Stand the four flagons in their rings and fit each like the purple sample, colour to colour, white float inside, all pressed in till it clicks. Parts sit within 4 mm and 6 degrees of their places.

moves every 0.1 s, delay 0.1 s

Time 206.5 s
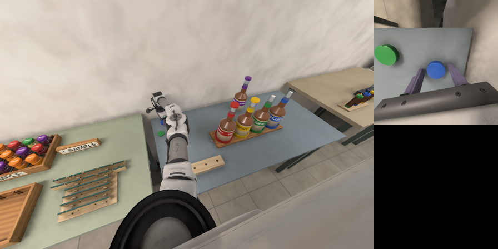C548 R452677414500600500447500585060e489597335 E480548

hold
hold
hold
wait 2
R500488500
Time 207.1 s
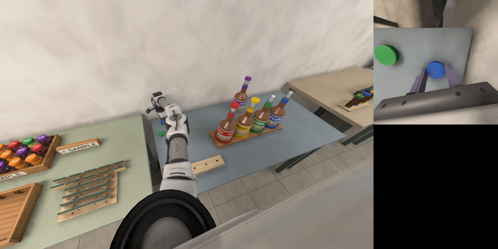C548 R452677414500600500447500585042e489597335 E480548

R500473500
R501459498
R501451496
R502446495
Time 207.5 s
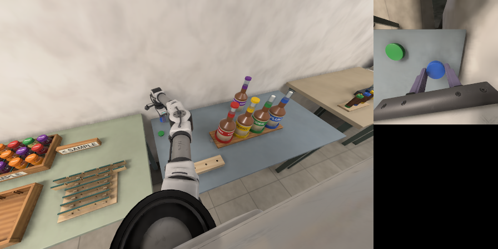C548 R452667414500600501447500585042e495591336 E480548

R501446495
R501446496
R500446496
R501446496
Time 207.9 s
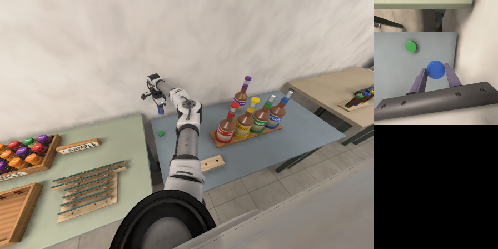C548 R452644412500600500447500585042e502579336 E480548

R500446496
R501446497
R500446496
R501448495
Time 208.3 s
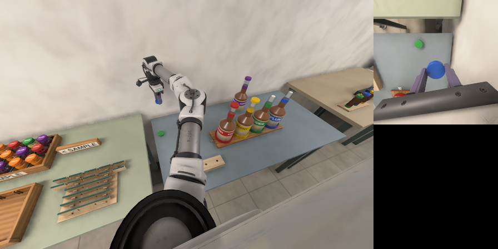C548 R453620410500600500447500585042e504567335 E480548

R501452493
R503468489
R504486487
R503497491500500501500
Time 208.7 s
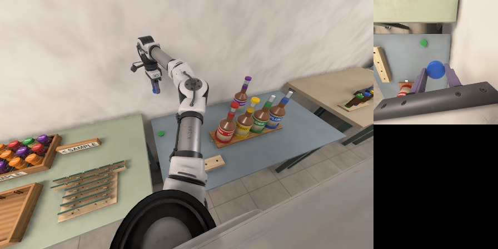C548 R453601407500600500447500585042e505558334 E480548

hold
hold
hold
hold
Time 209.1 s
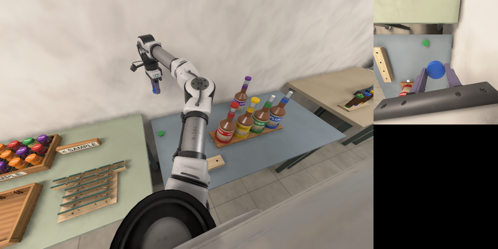C548 R454600405499600500447499585042e508557333 E480548

hold
B500498500
B500493500
R501500500 B500486500
B500481500
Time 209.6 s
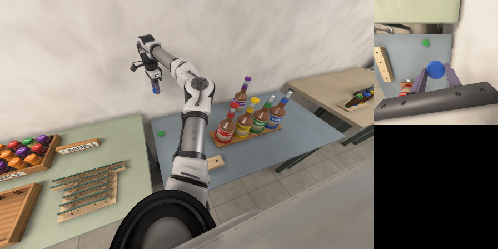C548 R454600405499600501447499585042e509557333 E480548

B501476501
B501472501
B501467501
B500464500
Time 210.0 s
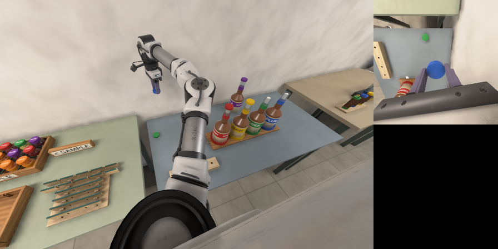C548 R454600405499600501447499585042e509557333 E480548

B500461500
B501459501
B501458501
B501457501
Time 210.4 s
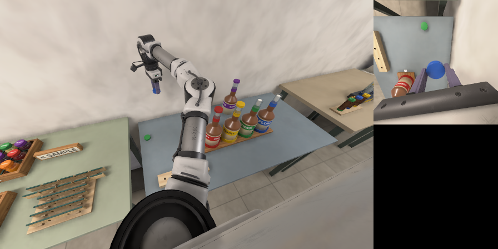C548 R454600405499600501447499585042e508557333 E480548

B501457501
B501457501
B500459500
B500461500
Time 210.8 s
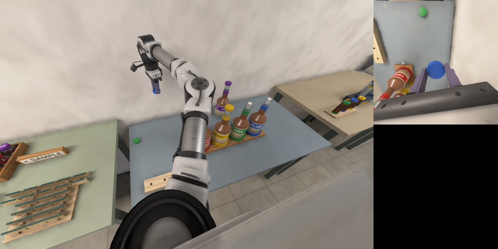C548 R454600405499600500447499585042e508557333 E480548

B501464501
B501468501
B501472501
B500476500
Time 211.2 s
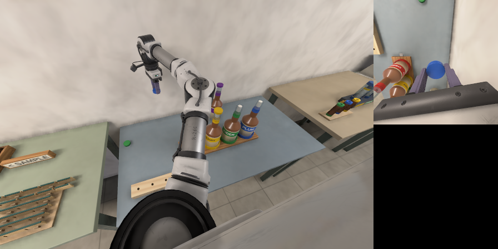C548 R454600405499600500447499585042e508557333 E480548

B500481500
B500487500
B500492500
hold
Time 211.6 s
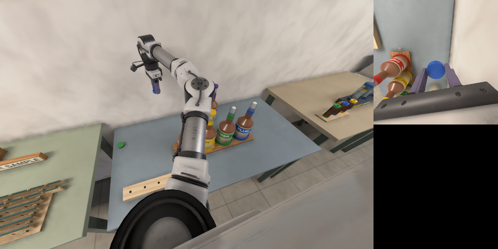C548 R454600405499600500447499585042e508557333 E480548

hold
hold
hold
hold
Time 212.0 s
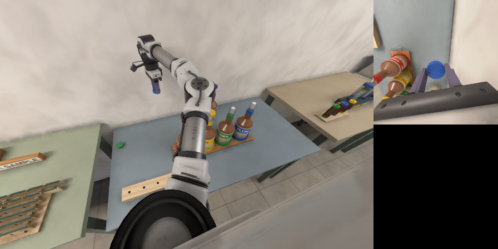C548 R454600405499600500447499585042e509557333 E480548

R512499498
R526499496
R540498494
R548499493500501500500
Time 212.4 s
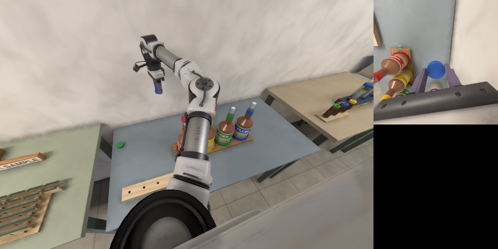C548 R459600404500600501447499585042e513557332 E480548

R552499492499503500500
R553498492499504500500
R553497492500505500500
R553497492500506500500
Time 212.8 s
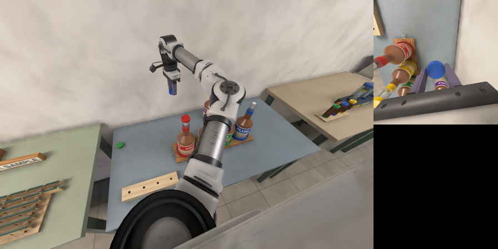C548 R480600401499600500450499587042e530556326 E480548

R553496492500507500500
R553496492499507500500
R553494492499507500500
R553493492500507499500
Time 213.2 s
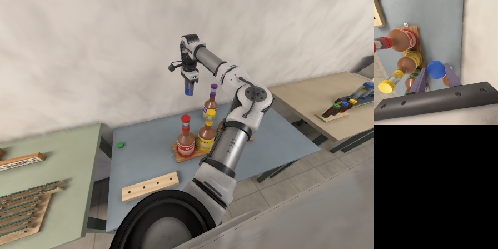C548 R503598397499600501458499591042e544556317 E480548

R552492491500507499500
R552491492500507500500
R552490492500507500500
R552490492500507500500
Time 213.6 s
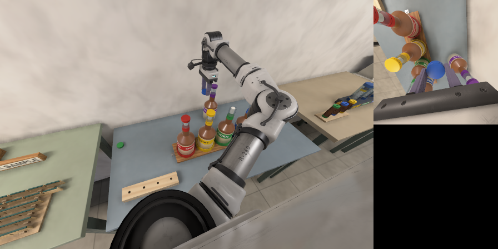C548 R526595394499600500468499595042e553554309 E480548

R552492492500506500500
R552495492500506500500
R552499493500506499500
R553504493500506499500
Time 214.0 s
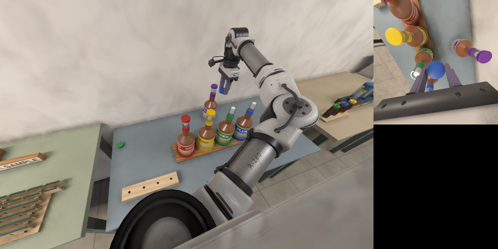C548 R548591391499600501477499597042e559553303 E480548

R552508493500506500500
R552511492500505500500
R551514492
R548515493
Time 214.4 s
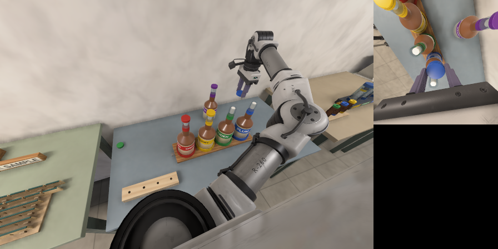C548 R570594388499600501485499599042e562555299 E480548

R538513495
R527511496
R514507498
hold
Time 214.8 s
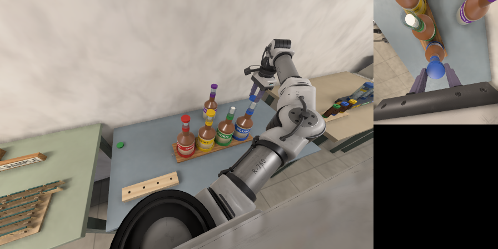C548 R587600385499600501486499599042e563559299 E480548

R500500500
hold
hold
R501501499
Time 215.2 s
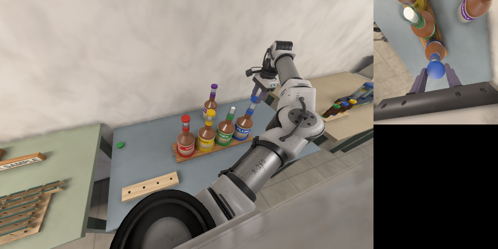C548 R588601385500600501486499599042e563559299 E480548

R502503497
R502505497
R501506499
R500508500499500500500
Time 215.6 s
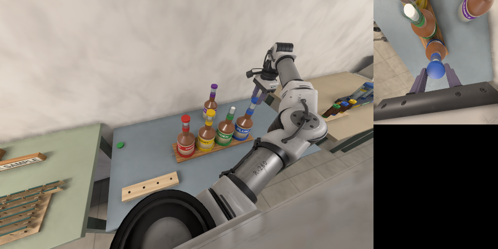C548 R589602384500600501486499599042e564559298 E480548

R500510500
R500512500
R500513500
R500517500
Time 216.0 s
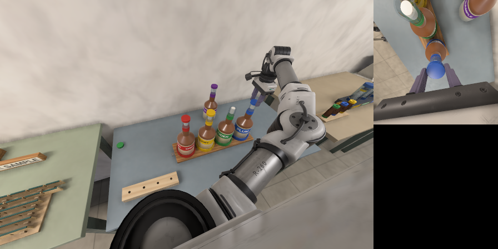C548 R589605385500600500486500599042e565561299 E480548

R500522500
R501522500
hold
hold
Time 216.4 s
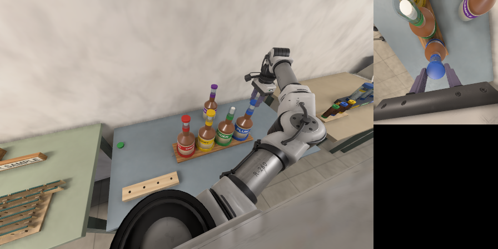C548 R589605385500600502486498599043e565562299 E480548

R501510500
R501501500498500501514
R500499500
hold
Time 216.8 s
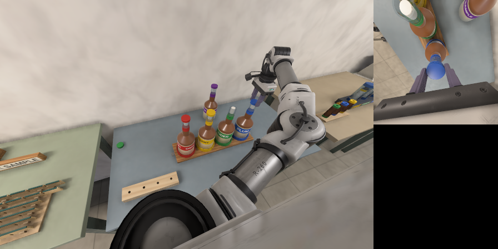C548 R589605385500600500486500599042e565561298 E480548

R500499499500500500500
hold
hold
R498491500
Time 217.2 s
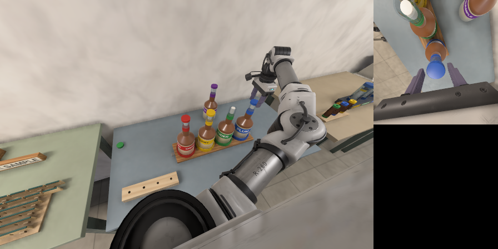C548 R589605384500600500486500599057e565561298 E480548

R493483499
R479479498
R465479497
R455481496
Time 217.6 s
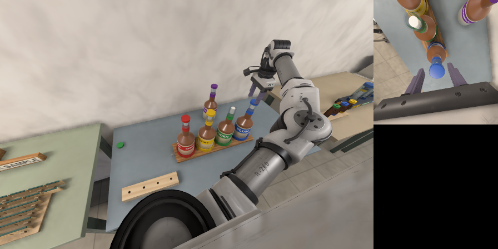C548 R583598384500600500486500599057e565558297 E480548

R449485495
R447489495
R445493496
R444498496
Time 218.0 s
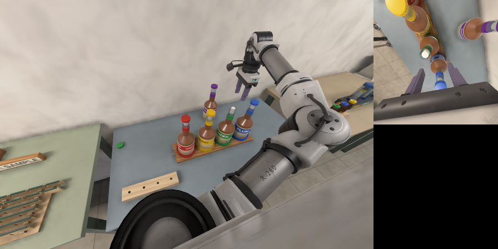C548 R561592382500600500486500599057e566554293 E480548

R444502496
R445505496
R446507497
R446510497
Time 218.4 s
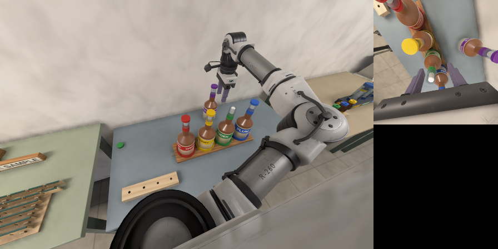C548 R538593380500600500486500599057e565552294 E480548

R446513497500500501503
R447515496
R447516496
R448517496
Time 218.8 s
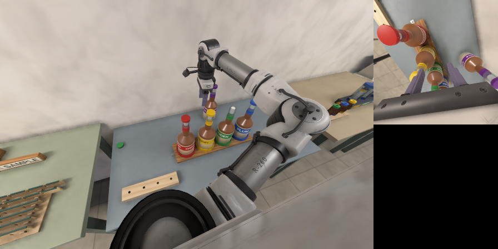C548 R515599378500600500486500599058e561553299 E480548

R448518496
R448518496
R447518496
R448519495
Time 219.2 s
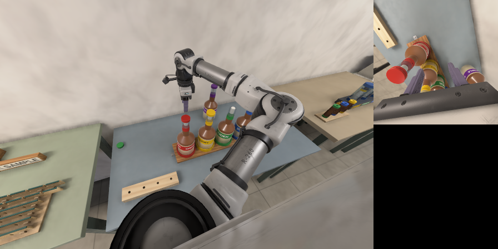C548 R492607376500600500486500599060e555555308 E480548

R448519495500500500500
R448518495
R448518495
R448518495
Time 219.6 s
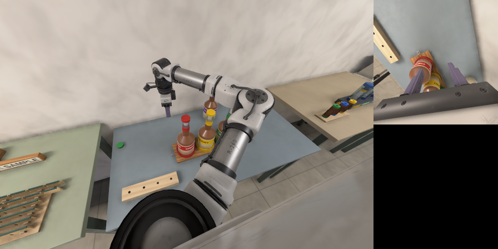C548 R470615374500600500486500599060e544557318 E480548

R448518494
R448518494
R448518494
R448518494
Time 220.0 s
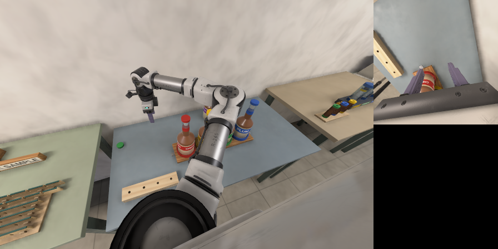C548 R448622371500600500486500599060e530561327 E480548

R449519493
R449519493
R449520493
R449522493
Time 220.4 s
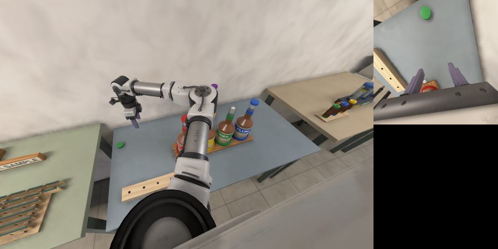C548 R426630368500600500486500599060e512565334 E480548

R451524494
R452526493
R454529493
R458534494
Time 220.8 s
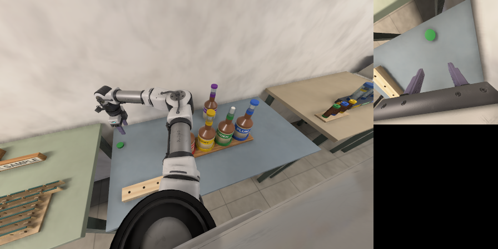C548 R405641365500600500486500599060e493571336 E480548

R462538495
R470544495
R478547496
R488541498
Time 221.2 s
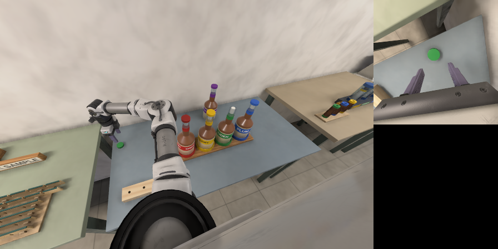C548 R390658363500600499486500599060e476580335 E480548

R495531499
R499517500
hold
hold
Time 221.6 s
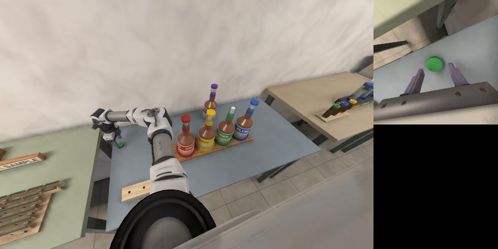C548 R388669363499600500486500599060e471588333 E480548

hold
R500510498
R499520496
R499520496
R499512499
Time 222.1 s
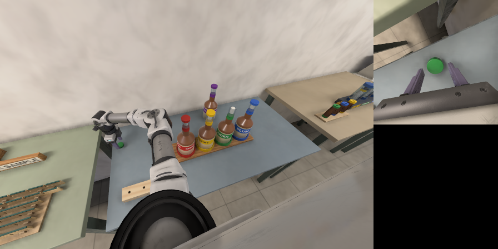C548 R388673362499600500486500599060e471590333 E480548

R500505500
hold
hold
R500500500500500500472
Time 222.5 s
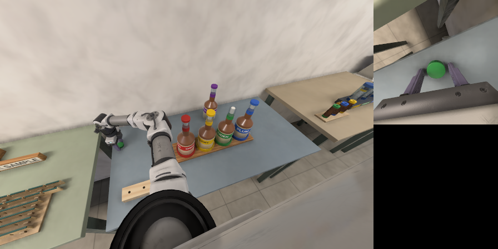C548 R388677362499600500486500599060e470592333 E480548

hold
hold
hold
hold
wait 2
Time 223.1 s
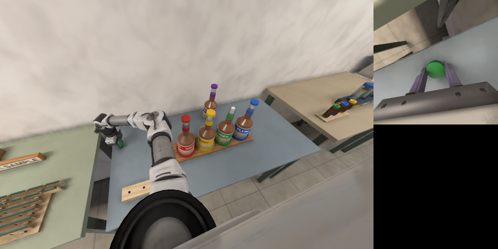C548 R388677361499600500486500599043e470592333 E480548

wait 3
R500487500
R501471500
R504457501
R509450501
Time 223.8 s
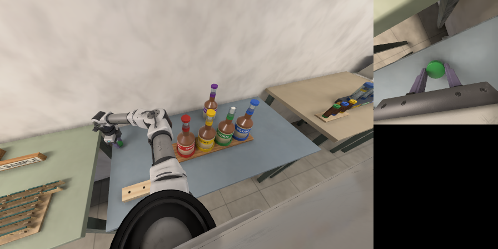C548 R388671361499600500486500599042e471589333 E480548

R517447503
R525450503
R533456504
R540462504
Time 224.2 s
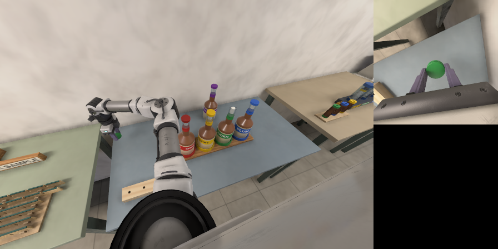C548 R394650362499600500486499599042e481576336 E480548

R545467505
R549472505e548486497
R551475505
R551477505
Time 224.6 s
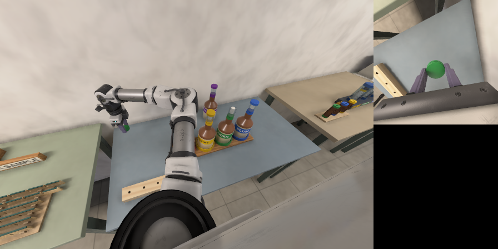C548 R413635364499600500486499599042e500568336 E480548

R552478505
R552479505
R552480505
R552479505
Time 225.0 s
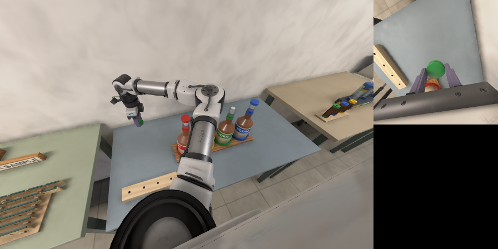C548 R435625366499600500486500599042e520562331 E480548

R552478504
R552478504
R552478504
R552478504
